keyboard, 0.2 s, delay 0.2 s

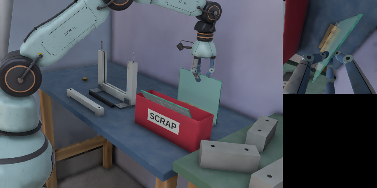R 247 344 1083, 3 100 2, 77 -4 64, 0, tips 0 -11 146, 6 4 146, -5 3 146. Base. Camera 512, 2 36 93, 100 -5 0

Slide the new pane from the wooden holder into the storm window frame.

> a1 r22 s1 z14 middle 0 0 -1
